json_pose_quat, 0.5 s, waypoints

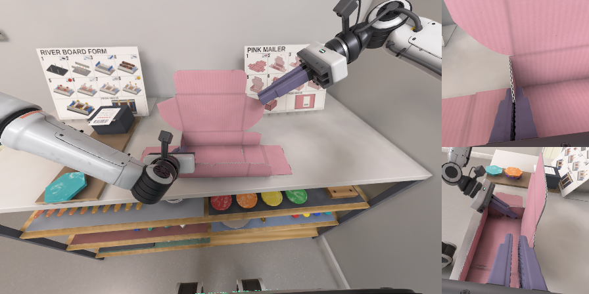R 527 -138 226, 3 80 -59, 100 -2 3, 10. L 530 120 26, 86 -2 -51, -2 -100 0, 2. Base. Camera 150 -4 421, 70 -3 -72, -4 -100 0
{"right": {"position": [0.527, -0.138, 0.226], "rotation": [0.308, -0.632, -0.631, -0.330], "gripper": 0.010}, "left": {"position": [0.530, 0.120, 0.026], "rotation": [0.006, 0.869, -0.009, 0.494], "gripper": 0.002}, "base": [0.000, 0.000, 0.000]}

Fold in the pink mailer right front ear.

{"right": {"position": [0.447, -0.130, 0.190], "rotation": [0.170, -0.677, -0.680, -0.225]}, "left": {"position": [0.530, 0.121, 0.019], "rotation": [0.006, 0.870, -0.009, 0.493], "gripper": 0.000}}
